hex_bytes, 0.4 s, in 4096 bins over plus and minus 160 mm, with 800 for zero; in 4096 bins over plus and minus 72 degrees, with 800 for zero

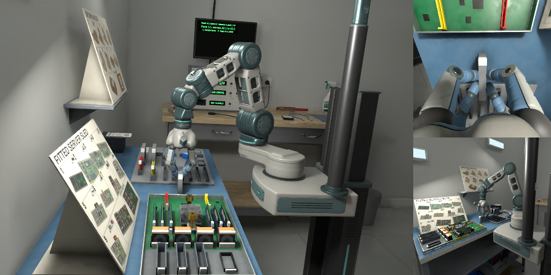R -66 417 1261, 0 100 0, -78 0 63, 19, tips 0 -18 156, 20 0 156, 0 20 156, -18 0 156. Base. Camera 486, 1 22 97, 100 -7 0

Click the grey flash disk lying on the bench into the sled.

8367D65DC800800800F8B800800800800800800800800800800800800800800800
